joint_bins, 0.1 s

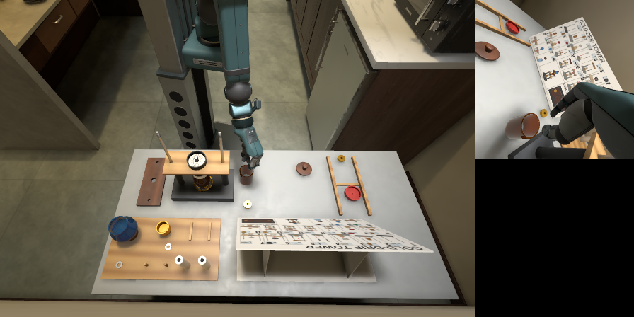R joints 63 33 130 -22 -21, 276 -422 130, -16 -16 -97, 69 -73 0, 10, tips 15 29 124, 15 64 125, 7 43 74. Torso joints 637. Base. Camera 336 -812 787, -12 52 -85, 97 22 -1

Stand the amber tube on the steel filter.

128 131 127 125 128 26 128 128 128 128 128 128 128 128 128 128 128 128 128
